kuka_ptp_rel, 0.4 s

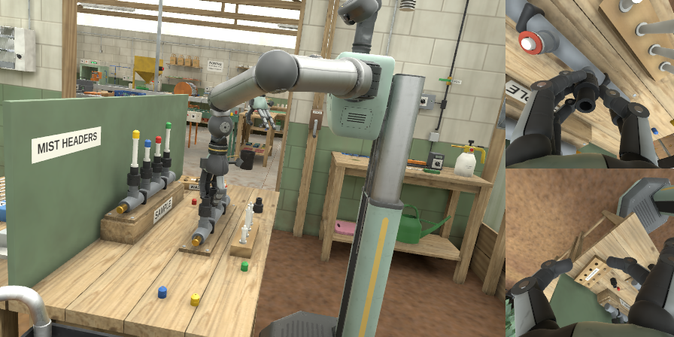R joints 133 69 -131 117 -84 13 -8, 436 -400 283, 0 0 -100, -78 62 0, 47, tips 0 -33 129, 23 103 129, 0 31 130, -23 103 129. L joints 89 54 -108 109 -72 -7 94, 468 287 115, 0 0 -100, -63 77 0, 31, tips 0 20 143, 23 -14 144, 0 -29 147, -23 -10 143. Torso joints 815. Base. Camera 238 1387 483, 10 -97 -22, -98 -13 12

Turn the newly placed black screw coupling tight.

R: PTP_REL {A1 -0.16, A2 0.03, A3 -0.07, A4 0.00, A5 0.17, A6 -0.16, A7 0.00}
R: GRIP(46.9)
L: PTP_REL {A1 3.30, A2 -1.37, A3 -5.05, A4 -0.99, A5 2.88, A6 1.94, A7 -45.06}
L: GRIP(16.4)
SET_torso({t1 1.4})
